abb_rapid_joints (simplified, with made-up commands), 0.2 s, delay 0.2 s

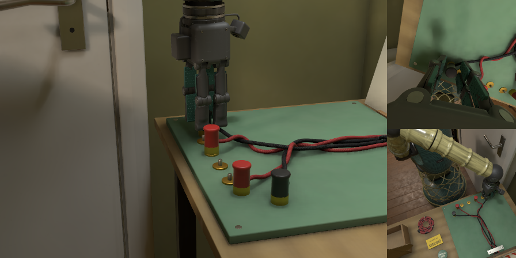R joints 144 -3 44 102 -29 -52 55, 624 157 37, 1 0 -100, 4 -100 0, 33. Torso joints 397. Camera 354 -621 323, 29 89 -36, 95 -31 -2
MoveAbsJ [144.5,-3.2,43.7,102.5,-28.6,-52.0,55.3], v10, fine, tool0;
g_MoveTo 33.4;
Set_torso [397.1];

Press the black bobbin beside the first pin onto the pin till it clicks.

MoveAbsJ [144.4,-3.3,43.7,102.5,-28.5,-51.8,55.3], v10, fine, tool0;
g_MoveTo 8.4;
